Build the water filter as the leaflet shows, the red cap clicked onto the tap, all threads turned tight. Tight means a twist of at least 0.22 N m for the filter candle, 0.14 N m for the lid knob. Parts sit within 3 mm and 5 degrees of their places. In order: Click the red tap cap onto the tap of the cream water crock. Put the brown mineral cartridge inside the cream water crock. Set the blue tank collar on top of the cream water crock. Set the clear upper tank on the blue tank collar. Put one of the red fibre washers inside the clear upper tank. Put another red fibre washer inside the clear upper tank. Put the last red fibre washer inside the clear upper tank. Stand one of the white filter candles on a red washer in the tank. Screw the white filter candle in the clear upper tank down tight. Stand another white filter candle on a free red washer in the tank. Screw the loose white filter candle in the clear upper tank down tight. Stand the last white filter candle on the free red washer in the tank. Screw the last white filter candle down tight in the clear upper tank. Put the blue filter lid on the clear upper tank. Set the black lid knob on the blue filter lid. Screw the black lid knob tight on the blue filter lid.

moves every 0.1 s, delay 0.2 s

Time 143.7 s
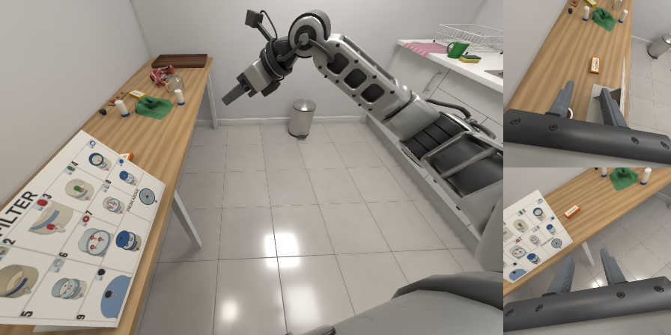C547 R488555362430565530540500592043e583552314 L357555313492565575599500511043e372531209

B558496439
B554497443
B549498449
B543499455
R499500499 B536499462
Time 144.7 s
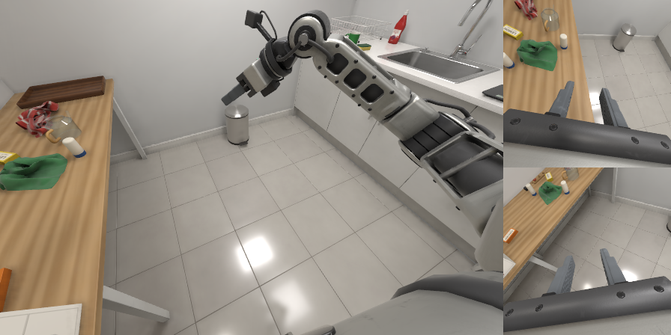C547 R487555362430565530540500592043e581552313 L357555313491565575599500511043e374531201

L500499498 B505500502
B511500504
B519500505
B525500507
B530500509
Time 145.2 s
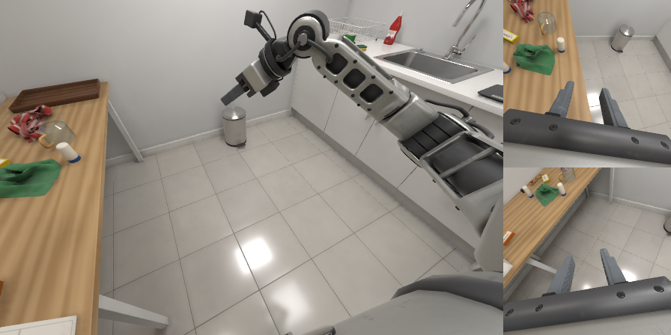C547 R487555362430565530540500592043e581552314 L357555313491565575599500511043e373530201

B535501511
B540501512
B545501513
B549500515
B553500516
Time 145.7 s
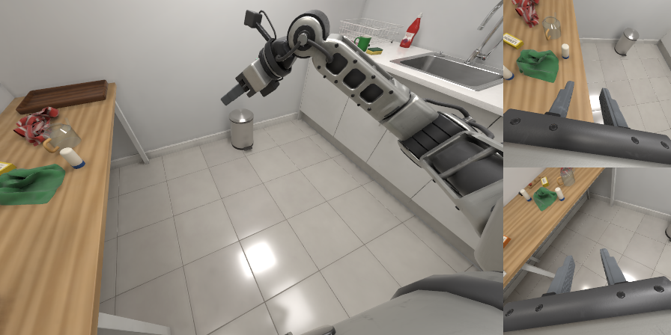C547 R487555362430565530540500592043e581552313 L357555313491565575599500511043e374530201

B557501518
B561502519
B564501519
B566501520
R500500500 L500500500 B569501521
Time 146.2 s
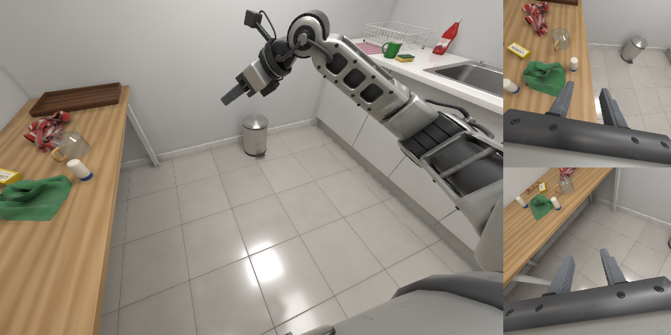C547 R487555362430565530540500592043e581552313 L357555313491565575599500511043e374530201

B571502521
B572502522
B572501522
B572501522
B572501522
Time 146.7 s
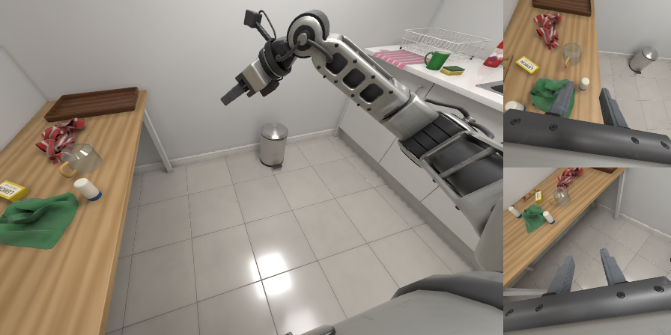C547 R487555362430565530540500592043e581552313 L357555312491565575599500511043e374530201

B572502522
B571502522
B570501521
B567501520
B564501519
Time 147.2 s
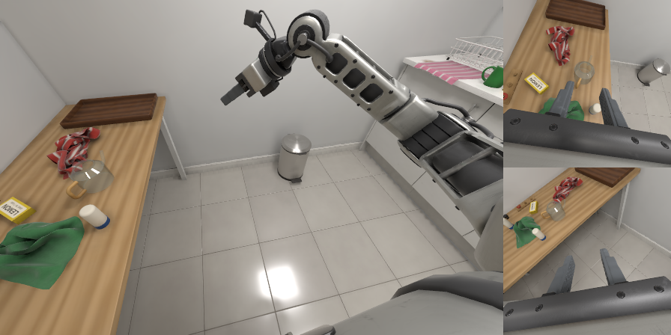C547 R487555362430565530540500592043e581552313 L357555312491565575599500511043e374530201

B561501519
B558501518
B555501517
B551501515
B546501514
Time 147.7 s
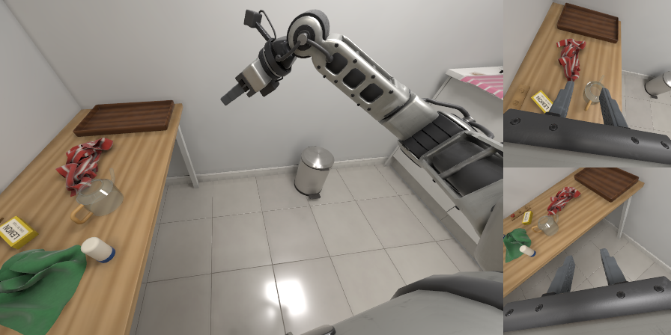C547 R487555362430565530540500592043e581552313 L357555312492565575599500511043e374530201

B540500512
B535500511
B531500509
B525500508
R500500500 B519500506
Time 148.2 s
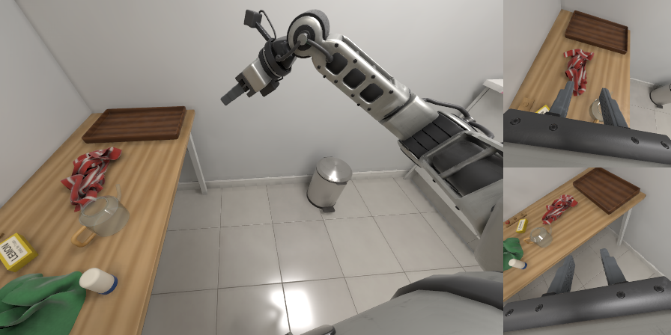C547 R487555362430565530540500592043e581552313 L357555312492565575599500511043e374530201

B514500504
B508500502
hold
hold
L489496490499496500500
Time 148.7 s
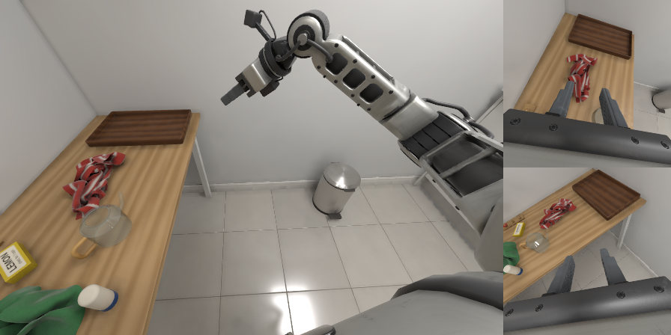C547 R487555362430565530540500592043e581552313 L357555312492565575599500511043e374530200

L476495482497491499500
L465498474496486499500
L460505470496483499503
L460518469496482498500
L462530471496483498503
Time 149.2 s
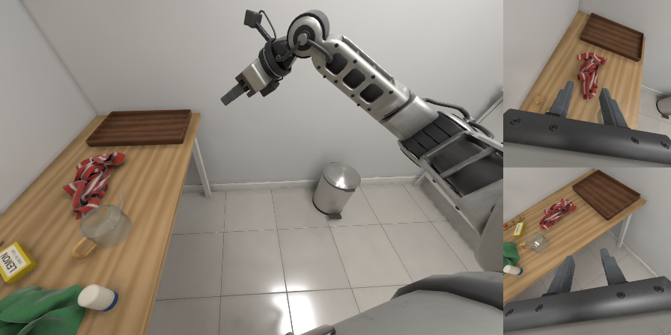C547 R487555362430565530540500592043e581552313 L350554307485567572598499520043e374528197

L465537473495483498500
L466539474495482498500
L469541475496482497500
L472543477497483497503
L474545478496483497500
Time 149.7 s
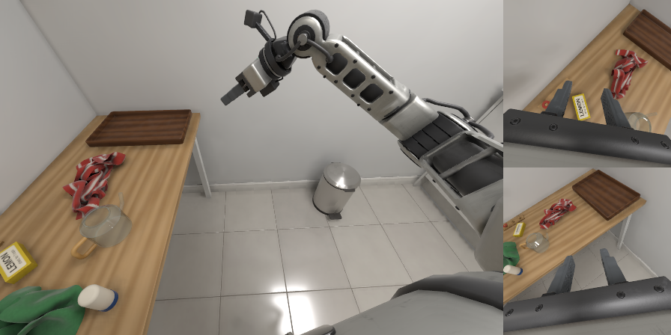C547 R487555362430565530540500592043e581552313 L329568292466574558586499551049e376524193

L477547480496482497500
L480549483497482497500
L483551485497483496500
L485552486497483496500
L487552487497483496500
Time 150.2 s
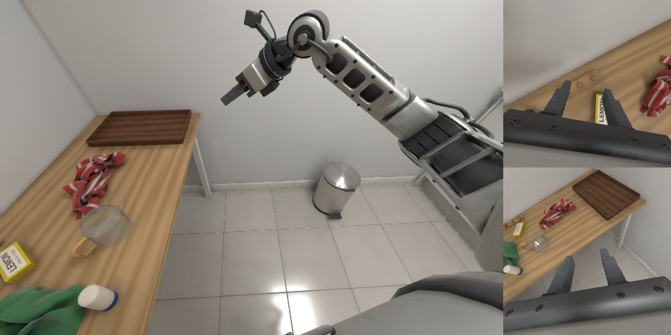C547 R487555362430565530540500592043e581552313 L313595279453580538561499579052e374531198

L488552488498483496500
L488551488498484497500
L489543489498486497500
L492533492498489498500
L496517496499494499500
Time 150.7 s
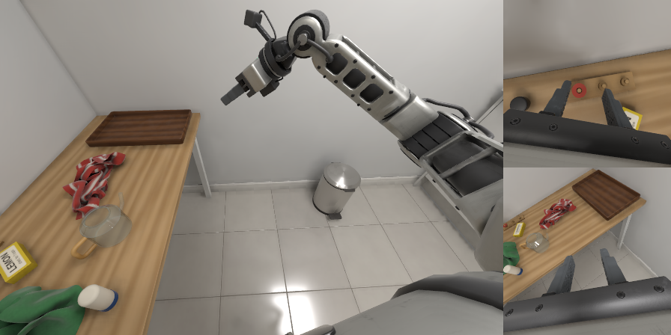C547 R487555362430565530540500592043e581552313 L306624272451585519534499594052e374547211

hold
L500499500
hold
hold
hold
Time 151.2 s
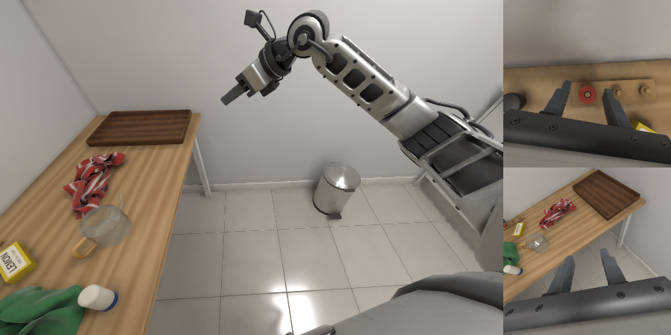C547 R487555362430565530540500592043e581552313 L303633269451587512524500597052e376553217

hold
L499500501
hold
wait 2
L502507501
L503513503
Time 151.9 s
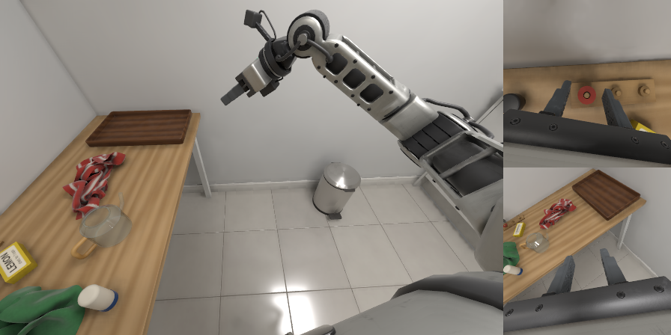C547 R487555362430565530540500592043e581552313 L303633270451587512524500597052e376554217

L502515502
L501511501
L500506500
L500502500
hold
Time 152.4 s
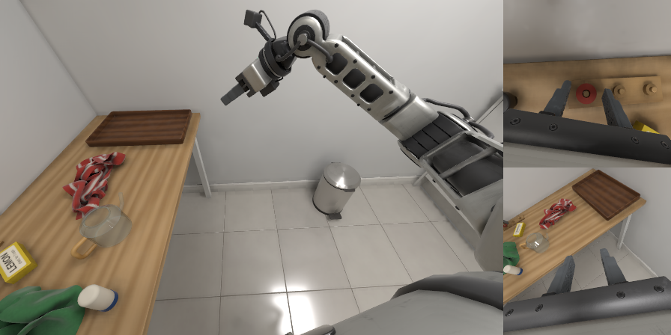C547 R487555362430565530540500592043e581552313 L304638270451587512524500597052e377557220

hold
L500500500500500500460
L500500500500500500460
L500500500500500500460
hold
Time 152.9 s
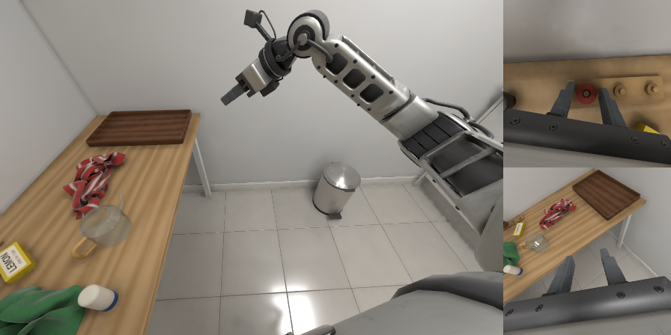C547 R487555362430565530540500592043e581552313 L304639270451587512524500597034e377557220

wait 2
L500486500500501500500e495487493
L501470502500503501500
L506459506501509502500
L514455513503515503500
L521454518503518503500
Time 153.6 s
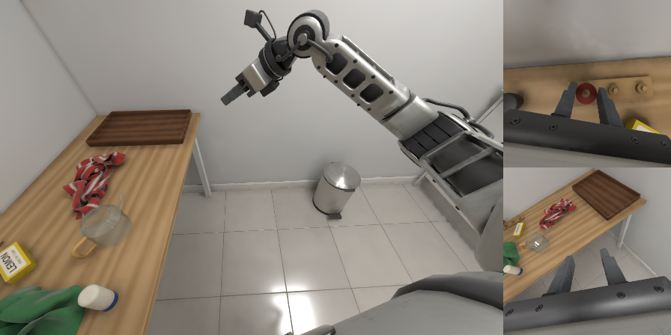C547 R487555362430565530540500592043e581552313 L304632271451586513526500597033e375552217

L527456523504519503500
L529457525504519503500
L530457525504518503500
L530457526504518503500
L530457526504518503500
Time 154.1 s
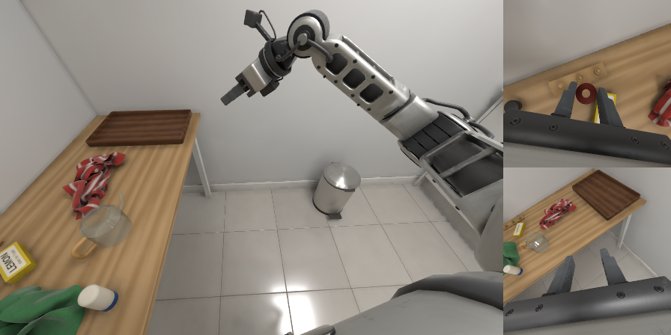C547 R487555362430565530540500592043e581552313 L318606282454581536558497581033e373536203

L530457525505518503500
L530457524505518503500
L530457524504518503500
L530458524504518503500
L531458525504518503500
